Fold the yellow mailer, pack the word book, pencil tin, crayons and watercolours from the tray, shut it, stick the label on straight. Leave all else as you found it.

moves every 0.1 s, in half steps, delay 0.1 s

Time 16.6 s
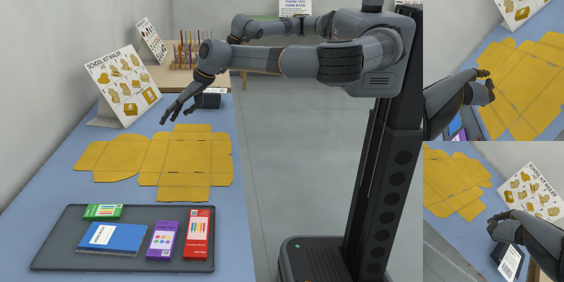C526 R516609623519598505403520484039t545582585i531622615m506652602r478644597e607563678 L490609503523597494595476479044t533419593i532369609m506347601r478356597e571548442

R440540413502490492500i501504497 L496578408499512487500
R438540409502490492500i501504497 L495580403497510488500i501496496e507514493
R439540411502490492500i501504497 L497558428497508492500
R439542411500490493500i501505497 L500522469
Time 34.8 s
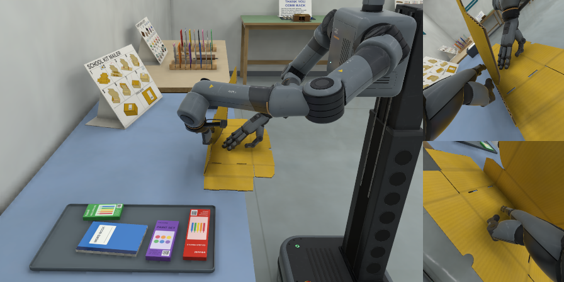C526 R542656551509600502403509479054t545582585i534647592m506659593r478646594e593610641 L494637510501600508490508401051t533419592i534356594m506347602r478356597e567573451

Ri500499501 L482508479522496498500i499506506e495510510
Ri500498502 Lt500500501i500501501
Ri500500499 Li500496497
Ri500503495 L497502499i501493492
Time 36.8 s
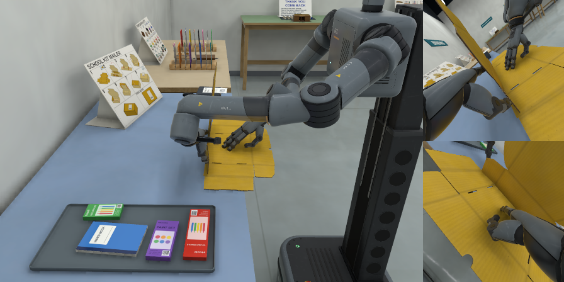C526 R542655551509600502403509479052t545582585i533644595m506658595r478645596e593610641 L491638506503597525493525404096t544476621i533357596m506347602r478356597e567576453

Rm500494508 Li500498497
Ri499493507r501493507 Lt499495499i500500501
Ri499494507r501494506 L500502500501498494500t499503500i500503505
Ri499495506m500493509r501495505 L506504498500490481500i499505506
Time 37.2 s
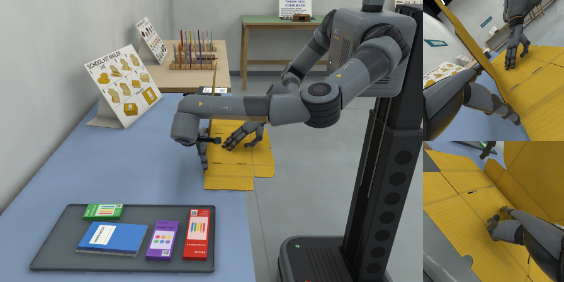C526 R542655551509600502403509479052t544582585i533643596m506658595r478645596e593610641 L491638506502597525493525404096t543501622i534355594m506347602r478356597e567576453

Ri499495506r501494507 L511506502500484474500t500504500i499506507
Ri499494507m500492510r501492508 L509506511501486476500t500501500i500503503
Ri499492508m500491511r501491510 L507506522501490483500t500498500i500501500
L503502534t500499500i500497496
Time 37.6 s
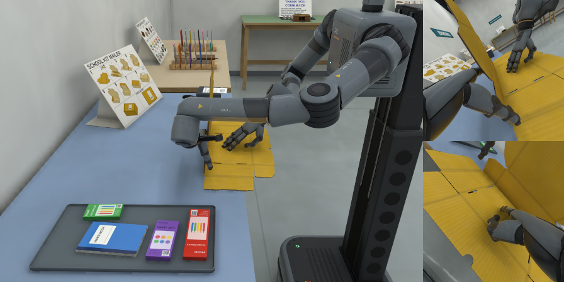C526 R542655551509600502403509479053t544582585i533644595m506659594r478646595e593610641 L494639507515595527506526404096t543503623i533361601m506347602r478356597e566576454

Ri499493507 L499502539499502503500i501495494
Ri499492508m500491511 L492500536499506513500t500502499i501493491
Ri499493508r501493508 L487498527501512523500
Ri499494507r501493507 L481496519502516532500i500498499
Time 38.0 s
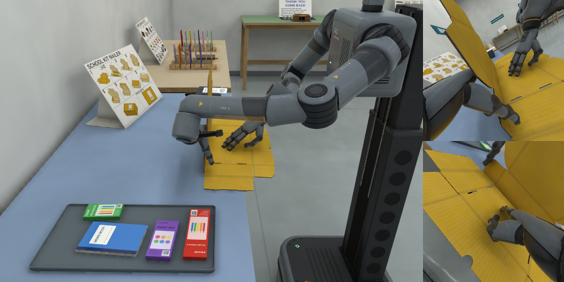C526 R542655551509600502403509479052t544582585i533643596m506658595r478645596e593610641 L493639514514595526506525403096t543503623i533356595m506347602r478356597e566577455

Rr501495505 L478496514503520538500t500504500i500503505
Rr500497504 L475496516506524539500t500504500i500503505e493500507
Rr501495505 L475498523505528537500i499505507
Ri499494506m500491511r501495505 L475498532506526536500i499506506
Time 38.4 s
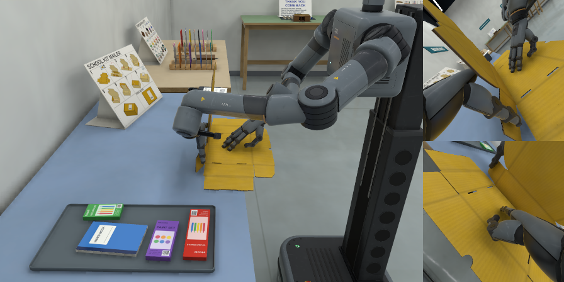C526 R542655551509600502403509479052t545582585i533643596m506658594r478646596e593610641 L489638518493596528485527405096t543506622i534356595m506347602r478356597e565578456

Ri499495506r500498502 L484498541508522531500i500502503
Ri499495505r501495505 L490498544508516523500i500499498
Ri499494506m500491511r501494507 L496498545506510517500
Ri499495505m500491511r501492509 L499500536505504511500
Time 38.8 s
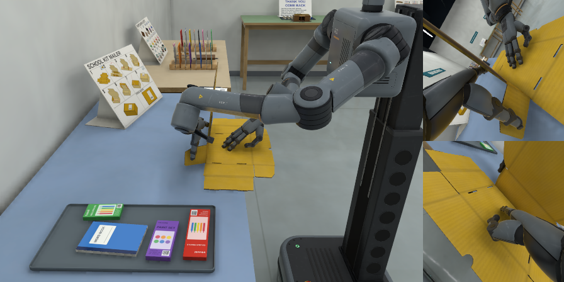C526 R542655551509600502403509479053t544582585i533644595m506659594r478646595e593610641 L485637526476590536464526410096t543510621i533360600m506347602r478356597e564580459

Ri499493508r501494508 L502502525503502508500
Ri499494507r501493508 L501502509
L496502490499500498500
Ri499493508r500497504 L493502471497498492500
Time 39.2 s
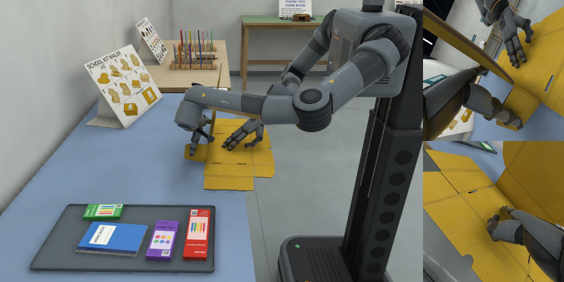C526 R542655551509600502403509479052t544582585i533644595m506659594r478646596e593610641 L485636532471588538460525412096t543509622i533360599m506347602r478356597e564582460

Rr500496504 L491504456498498489500i500499499
Ri499492509r500497503 L488504448497496488500t500501500i500500501
Ri499492508r500503496 L486506445494494487500i500501502
Ri499493507 L485506446493492485500i500501501e491482501
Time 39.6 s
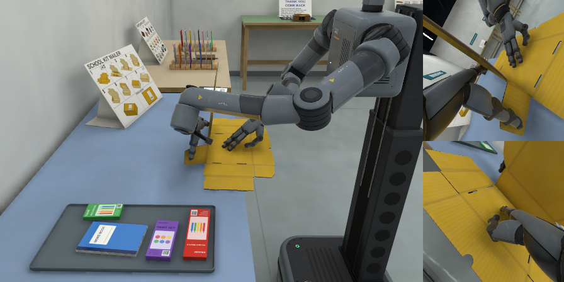C526 R542655551509600502403509479052t544582585i533644595m506658594r478645596e593610641 L484637524477590536464526411096t543509622i533358598m506347602r478356597e564580460

Ri499494507r500503495 L485506450494490487500i500499499e493484500
Ri499492509m500491511r500503495 L487502449495488489500i500497496e497488495
Rm500491511r500503495 L490500440496486490500i501496495e503490486
Ri499492509 L491494430499486491500i500497495e507486481
